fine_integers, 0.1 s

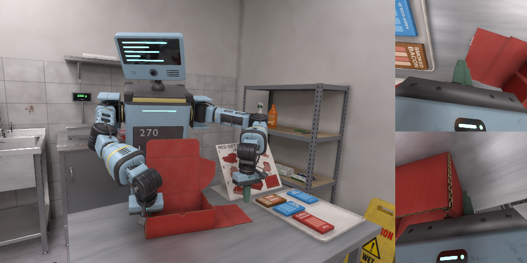R 505 -99 28, -50 -1 -87, 0 -100 1, 9. L 496 317 55, 0 5 -100, 8 -100 -5, 0. Base. Camera 1286 -147 480, -94 29 -16, 29 96 3
50456,-9925,2828,30262,35,-8035,925,49552,31693,5533,-30928,-1294,31,0,0,0,0

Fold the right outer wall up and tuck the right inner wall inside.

50257,-9978,2118,30165,27,-8325,542,49691,32177,2533,-30950,-846,141,0,1,2,0
